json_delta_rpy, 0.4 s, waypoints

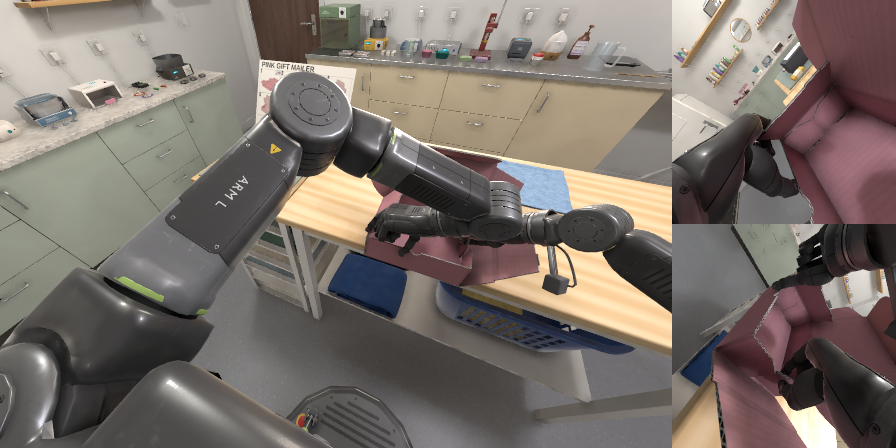R 541 -104 901, 40 9 -91, 2 99 11, 0, tips 12 42 120, 17 53 124, 7 45 63, -10 42 56, -22 42 51. L 444 72 933, -8 27 -96, -18 -95 -25, 50, tips 13 -6 125, 16 -96 126, 6 -45 72, -10 -40 63, -21 -39 57. Base. Head 24 44. Camera 95 34 1353, 61 29 -73, 41 -91 -3

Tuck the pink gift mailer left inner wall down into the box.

{"right": {"position": {"x": -1.4, "y": -1.8, "z": -16.3}, "rotation": {"roll": -1.0, "pitch": 1.4, "yaw": 0.3}, "thumb": {"thumb_x": 6.6, "thumb_y": 20.8, "thumb_z": -9.5}, "index": {"index_x": 4.5, "index_y": -24.7, "index_z": -13.2}, "middle": {"middle_x": 0.0, "middle_y": 0.2, "middle_z": 0.5}, "ring": {"ring_x": -0.2, "ring_y": 0.2, "ring_z": -0.1}, "little": {"little_x": 0.4, "little_y": 0.0, "little_z": -0.1}}, "left": {"position": {"x": 5.7, "y": -12.9, "z": -1.7}, "rotation": {"roll": -0.7, "pitch": 0.4, "yaw": -2.6}, "grip": 0.54, "thumb": {"thumb_x": 2.6, "thumb_y": 4.8, "thumb_z": -0.2}, "index": {"index_x": 0.0, "index_y": 3.8, "index_z": 0.9}, "middle": {"middle_x": 0.0, "middle_y": 0.0, "middle_z": -3.0}, "ring": {"ring_x": 0.1, "ring_y": -1.0, "ring_z": -2.5}, "little": {"little_x": 0.5, "little_y": -1.0, "little_z": -2.3}}, "base": {"forward": 0.0, "left": -0.1, "turn_left": 0.0}}
